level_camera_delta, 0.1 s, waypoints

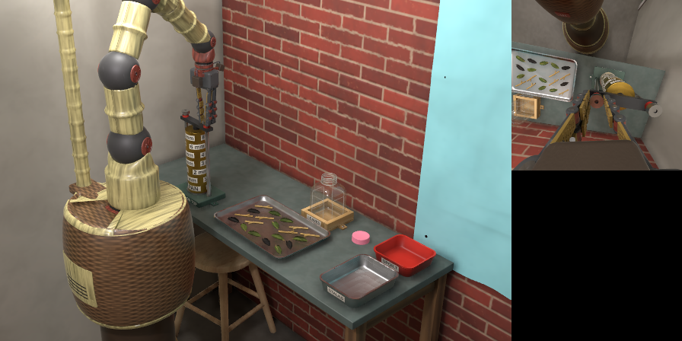R -178 952 2316, 0 100 0, -79 0 61, 28. Base. Camera 2046, 0 45 89, 100 0 0

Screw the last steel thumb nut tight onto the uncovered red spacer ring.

R501499500500563500494 B500500500
